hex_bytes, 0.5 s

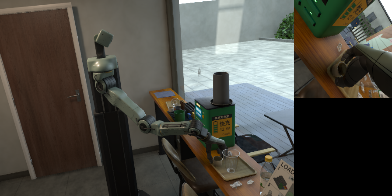R 336 830 1269, 9 98 -19, 90 0 44, 68, tips 19 12 149, 31 99 150, 8 100 150, -13 48 79. Base. Camera 881, -3 31 95, 99 11 0

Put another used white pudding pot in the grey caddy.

8047FC83380B80A8197387FF8378008097D78008007D1800800800800800800800
